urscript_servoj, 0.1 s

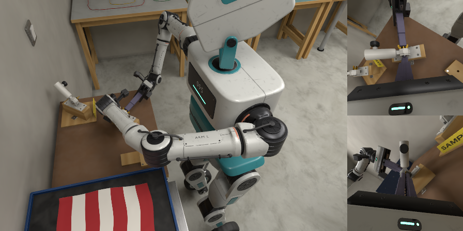R joints -1 86 -65 106 50 60 -118, 367 -295 87, 74 67 0, 32 -36 -88, 3. L joints 86 -12 -100 60 -69 55 -76, 414 -249 90, -15 -49 -86, -65 70 -29, 0. Torso joints 386. Base. Camera 446 542 944, -24 -63 -74, -94 35 0
servoj([-0.0207, 1.5059, -1.1396, 1.8502, 0.8757, 1.0407, -2.0596]) # right
rq_move(249) # right
servoj([1.4960, -0.2171, -1.7492, 1.0541, -1.1966, 0.9606, -1.3337]) # left
rq_move(255) # left
set_torso([0.386])
set_base([0.000, 0.000, 0.0000])

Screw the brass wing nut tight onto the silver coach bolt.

servoj([-0.0219, 1.5073, -1.1412, 1.8527, 0.8767, 1.0417, -2.0434]) # right
rq_move(175) # right
servoj([1.4937, -0.2199, -1.7470, 1.0546, -1.1936, 0.9592, -1.3353]) # left
set_base([0.000, 0.000, -0.0004])
